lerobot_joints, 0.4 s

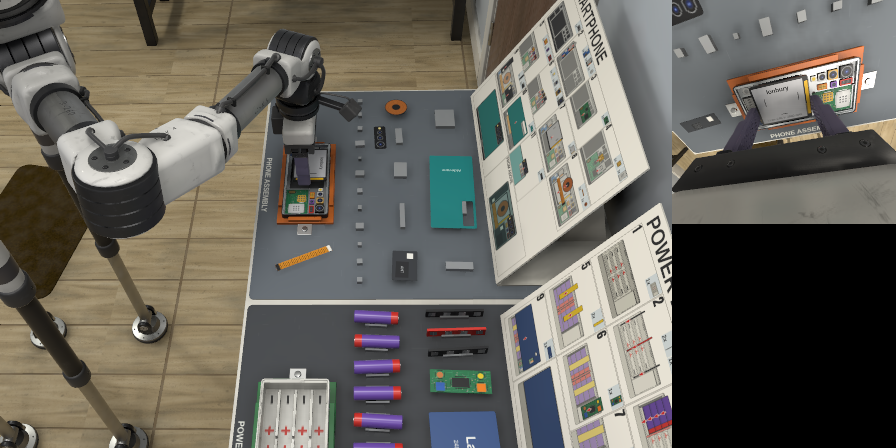R joints 62 98 -97 128 92 -79 67, 620 7 37, 0 0 -100, -3 -100 0, 71. Torso joints 602. Base. Camera 705 -830 936, -3 61 -79, 100 0 -4
{"j1.pos": 61.9, "j2.pos": 98.1, "j3.pos": -97.5, "j4.pos": 127.9, "j5.pos": 91.6, "j6.pos": -79.3, "j7.pos": 66.8, "grip.pos": 65, "t1.pos": 602.4, "forward.pos": 0.0, "left.pos": 0.0, "turn_left.pos": 0.0}

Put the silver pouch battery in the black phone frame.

{"j1.pos": 62.6, "j2.pos": 97.9, "j3.pos": -97.9, "j4.pos": 128.8, "j5.pos": 91.1, "j6.pos": -79.2, "j7.pos": 67.0, "grip.pos": 59, "t1.pos": 602.5, "forward.pos": 0.0, "left.pos": 0.0, "turn_left.pos": 0.0}
